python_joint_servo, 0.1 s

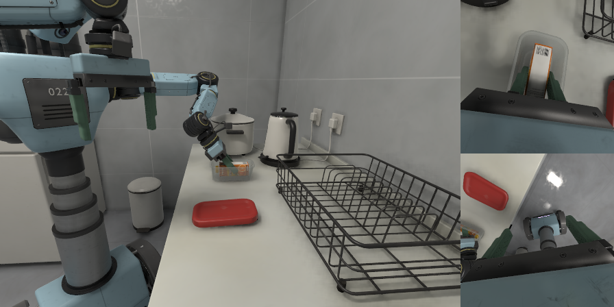R joints 107 8 -90 73 -75 98 -114, 476 1 258, 0 0 -100, 0 -100 0, 110. L joints 98 69 -124 125 37 -80 -66, 420 410 42, 46 44 -77, 70 -72 0, 36. Torso joints 225. Camera 887 -176 345, -60 73 -31, 77 64 2
right.servo_j([1.870, 0.142, -1.564, 1.268, -1.300, 1.704, -1.996])
right.gripper.move(0.110)
left.servo_j([1.713, 1.210, -2.173, 2.190, 0.639, -1.389, -1.144])
left.gripper.move(0.036)
torso.move(0.225)

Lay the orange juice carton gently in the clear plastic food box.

right.servo_j([1.870, 0.143, -1.564, 1.270, -1.300, 1.703, -1.995])
left.servo_j([1.695, 1.203, -2.177, 2.181, 0.623, -1.379, -1.130])
left.gripper.move(0.032)
